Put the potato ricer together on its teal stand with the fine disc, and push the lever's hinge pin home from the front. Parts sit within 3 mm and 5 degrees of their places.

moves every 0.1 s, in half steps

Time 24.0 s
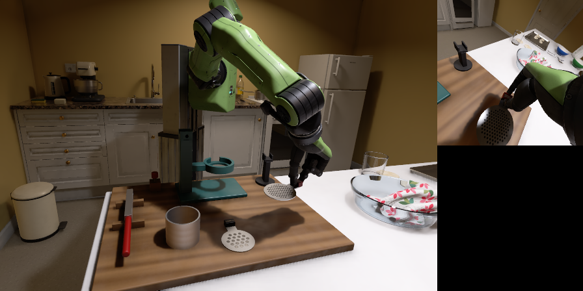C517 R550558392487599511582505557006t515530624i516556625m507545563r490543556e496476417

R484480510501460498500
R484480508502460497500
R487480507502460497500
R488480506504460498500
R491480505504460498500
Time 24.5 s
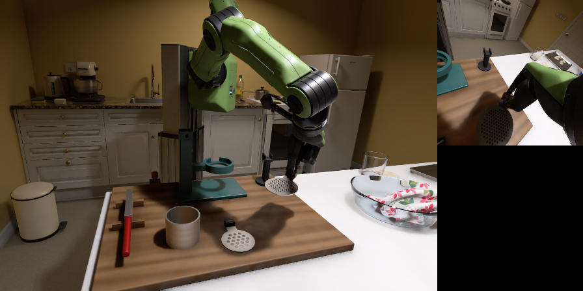C517 R546554394486599508559501581006t515530624i516556625m507545563r490543556e502475418

R492480507504460498500
R495482506505462497500
R496484505505464497500
R496486505505468497500
R500490503504474498500
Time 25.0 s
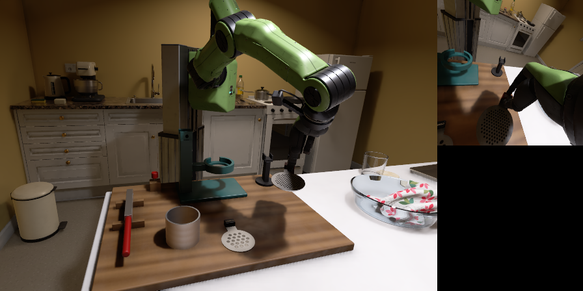C517 R545549395487599508527496596006t515530624i516556625m507545563r490543556e509476420

R502492504504480498500
R500494503503488500500
R500498500
R500500500
hold
B500500501
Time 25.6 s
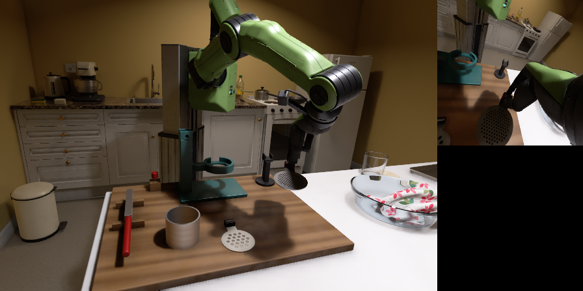C517 R545549396487599508520494598006t515530624i516556625m507545563r490543556e512477420

B500500511
Rt501513496 B500500529
R504500501 B500500547
R508500503 B500500554
R505498504500498500500 B500500551
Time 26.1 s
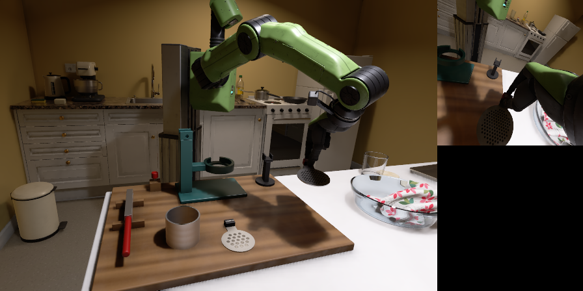C517 R558549402486599507511495599006t515530624i516556625m507545563r490543556e526477424

R502498501 B500500537
B499500517
R497500498 B495500504
R495500496500502500500 B487500502
B477500507
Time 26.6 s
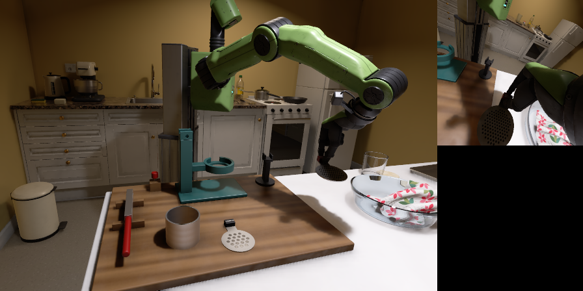C517 R569549409485599506501494600006t515530624i516556625m507545563r490543556e532477428

R496496502 B466500512
B458499516
B450499520
B443499521
B437499522
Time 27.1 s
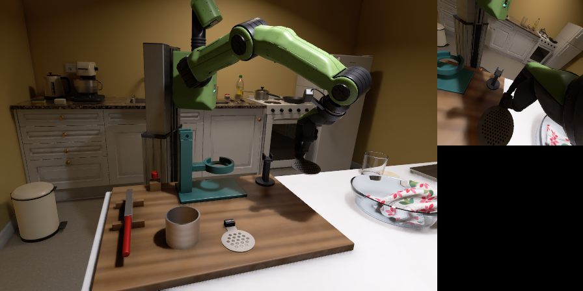C517 R557549418485599505496495600006t515530624i516556625m507545563r490543556e516477435

B433498525
R499498502 B430498526
B428498525
B428498525
B429498526
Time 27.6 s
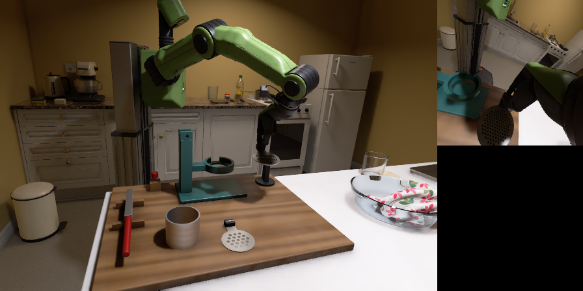C517 R530549432485599503486495599006t515530624i516556625m507545563r490543556e490477444

B433498524
B436499522
B442499520
B449499518
B457499517
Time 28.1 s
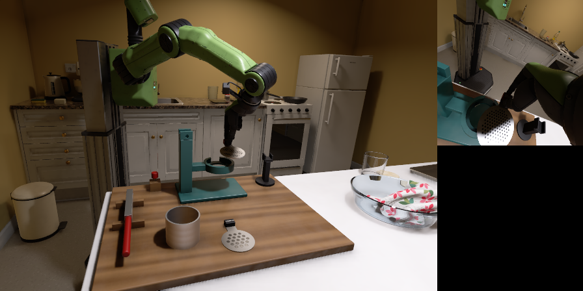C517 R506548441485599502478495597006t515530624i516556625m507545563r490543556e467477450

R503500500500500500500 B465499512
B474500509
B484500504
hold
hold
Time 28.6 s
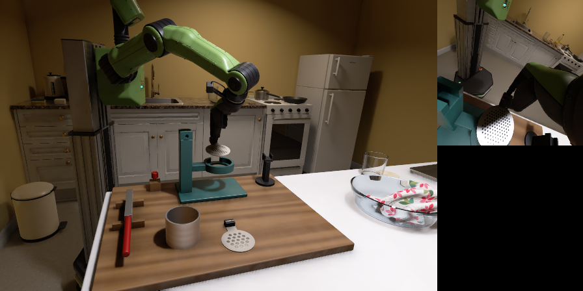C517 R497548443485599502476494597006t515530624i516556625m507545563r490543556e457477452

R506502502
hold
hold
hold
hold
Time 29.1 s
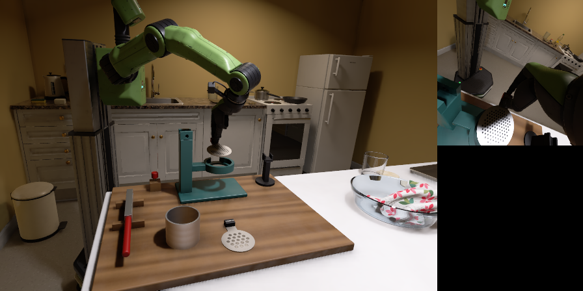C517 R498549444485599502475495597006t515530624i516556625m507545563r490543556e458477452

hold
R500500500499498502500
hold
R500500500498496503500
R500500500498496503500
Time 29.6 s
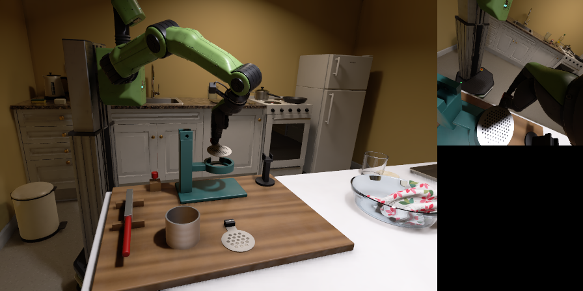C517 R498549444483599501474495596006t515530624i516556625m507545563r490543556e459478453

hold
hold
hold
R500504500
R502518501e502518501
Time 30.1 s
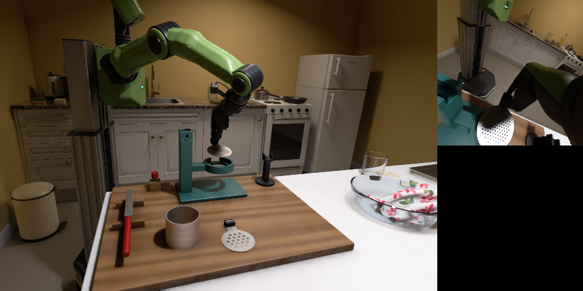C517 R498549444482598500473495596006t515530624i516556625m507545563r490543556e459479453

R500534503e502536501
R500546500e502546501
R500550500e502546501
R500546500500500500500e502546501
R500534500e500544500
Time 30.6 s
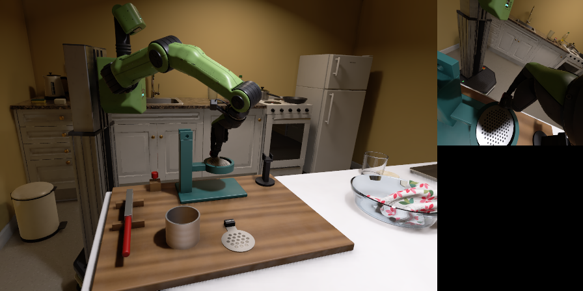C517 R498561444482598500473495596006t515530624i516556626m507545563r490543556e460489453

R502516501e500526500
hold
hold
hold
hold
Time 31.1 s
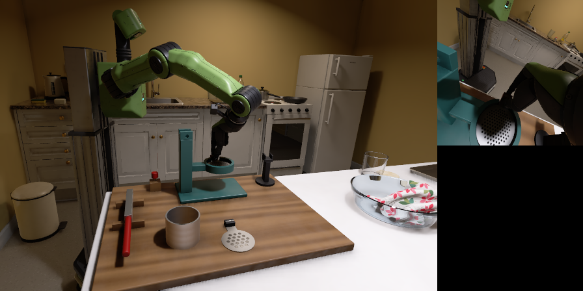C517 R498563444483598500473495596005t515531624i516557626m507545563r490543556e460492453

Rt501510497i502490496
Rt500504499i500496499
Rt500499500i500501500
Rt500498500i500502500
Rt500496500i500503499
Rt500495500i499504499
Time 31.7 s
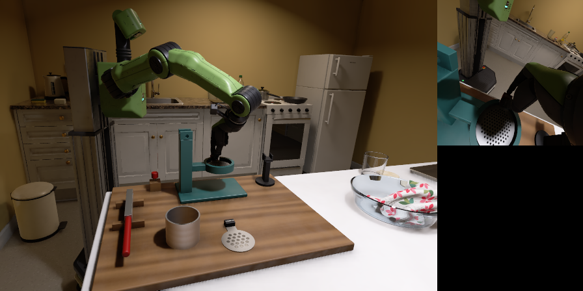C517 R498563444482598500473495596008t515529623i516559626m507545563r490543556e460493453

Rt500492501i499509500m500501503r500499504
Rt500492501m500500505r500499505
Rt500492501i500504500m500497506r500499505
Rm500499506r500499505
Rt499494501m500501504r500499505
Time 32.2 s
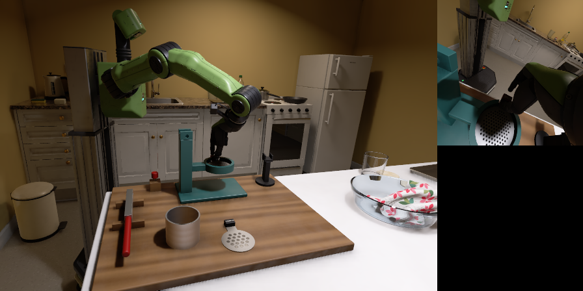C517 R498562444482598500473495596018t516523624i515567625m507543570r490541562e460492453

Rm500501503r500499504
hold
R498502499m499500502
R498482499502500501500m499500502
R500460497502502504500t500498500
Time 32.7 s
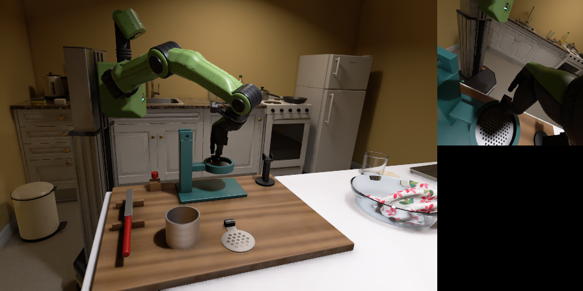C517 R498560443482598501473494596023t514518625i515567625m506544574r490540566e459492453

R505456494497512500500t501503500
R511468489492522497500t501500500i500506500
R516482482489530494500t501491500i500515500
R520492478489536491500t500482500i500522500
R522496479489538491500t500476500i500525500
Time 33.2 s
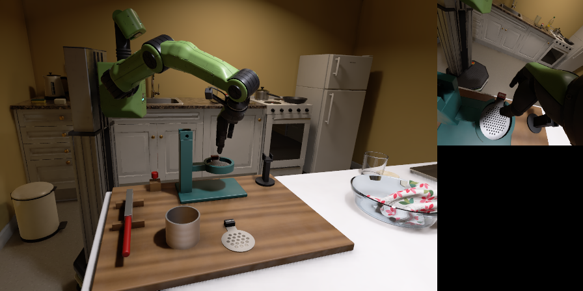C517 R502554440485599498493501600038t515511625i515582626m506544574r490540566e455488451

R522498479491538493500i500518500
R523498477492536491500
R523500475492538491500
R523500475493538492500
R523502475496538492500
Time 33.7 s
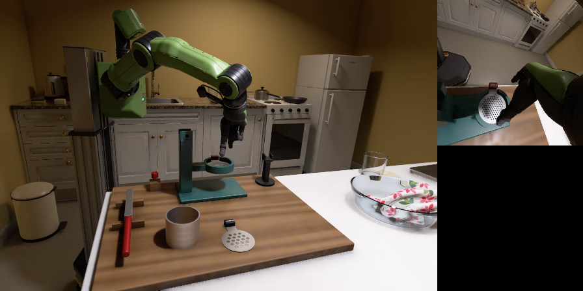C517 R508554433491599495531508595064t515493625i515600626m506544574r490540566e450487447

R524502473496538492500
R522502472496538492500
R522502469496538492500
R523504467498538493500
R523506465498540493500
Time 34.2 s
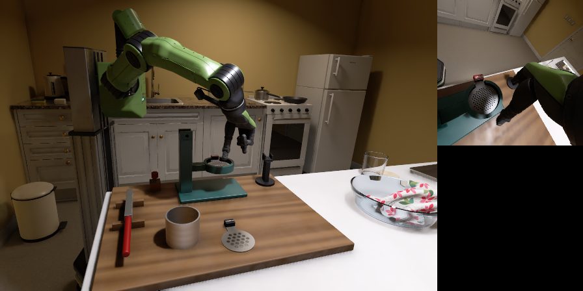C517 R514555425495600495562507578064t515493625i515600626m506544574r490540566e446487444

R521508463498540493500
R521510461498538493500
R519512459497538495500
R518514455497538495500
R518516455497540495500
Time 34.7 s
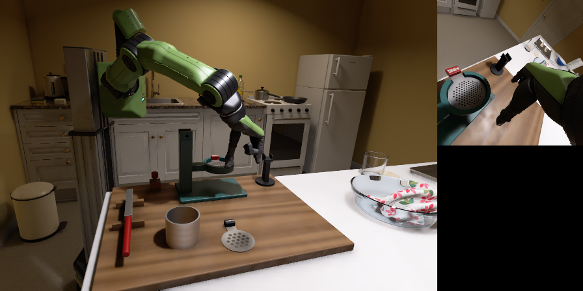C517 R519557415498600494584505555064t515493625i515600626m506544574r490540566e444490441

R516518454497540495500
R514518453497538495500
R512516456497536495500
R511514460497532495500
R510512467497526495500
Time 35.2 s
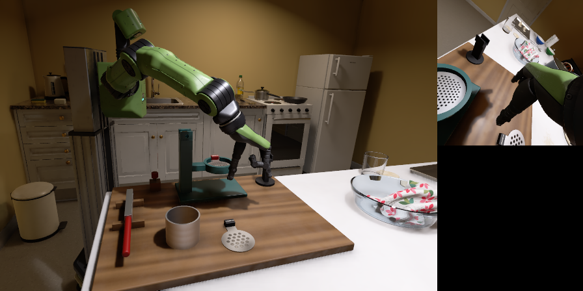C517 R522562404500600492597501524064t515493625i515600626m506544574r490540566e444493440

R509510476498520496500
R506504487498512499500
hold
hold
hold
B500500496
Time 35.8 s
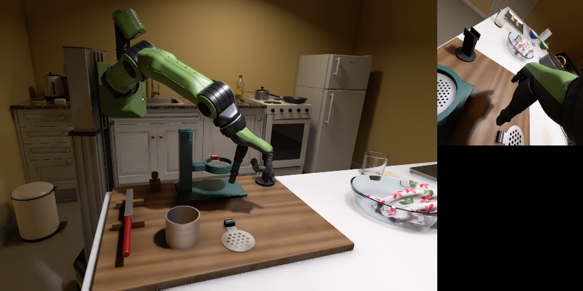C517 R524563400501600491599500515064t515493625i515600626m506544574r490540566e445494440

B500500483
B500500465
R495500496501502498500 B500500448
R494500495 B500500440
B500500439
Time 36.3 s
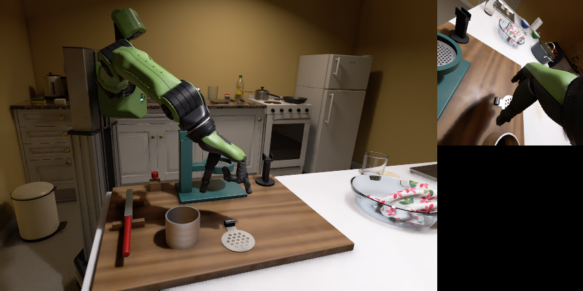C517 R502563382500600491600500501064t515493625i515600626m506544574r490540566e429494433

B500500447
B500500462
B500500481
R503500502
R505500504
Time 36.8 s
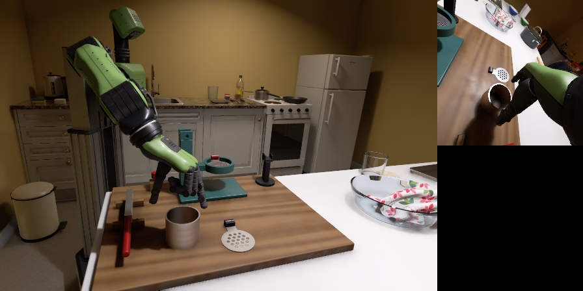C517 R481563369500600491599499489064t515493625i515600626m506544574r490540566e414494427

hold
hold
hold
hold
Ri501501500m500499502
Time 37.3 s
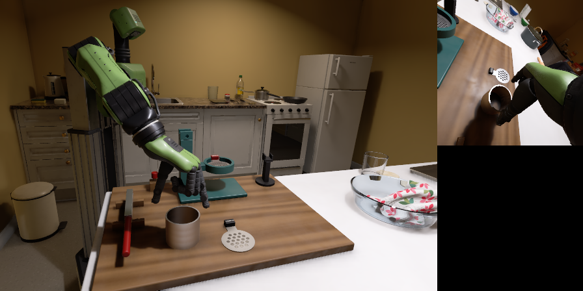C517 R482563370499600491599500489064t515493625i515600626m506544574r490540566e415494428

Rt500498500i503502500m500502518
Rt500496499i506504499m499519539
Rt500495499i507505499m500552545
Rm501554530
Rm502538510
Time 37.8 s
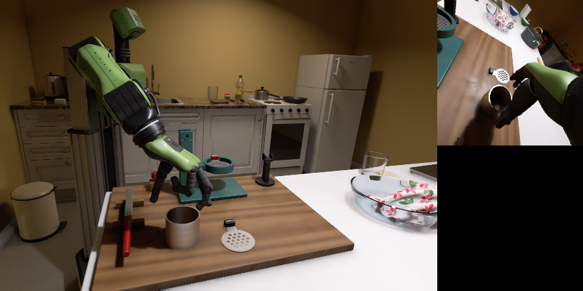C517 R482563370499600491599500489096t515488623i523605625m506595626r490540566e415494428

Rm501518500
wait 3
Rm500501500
hold
Rt500505501i500497501m500497500
R502504501i500495501m500495500
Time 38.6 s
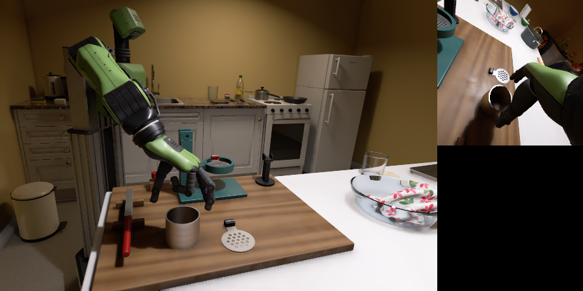C517 R482563369499600491599500489096t515491624i524604625m506604625r490540566e415494428

R503508502500502500500m500495500
R505516504500504500500t500505501m500499500
R505522504499504502500t499500500m500499500
R503528502499506502500m500499500
R503530502499508502500t500502500i500498500m500498500
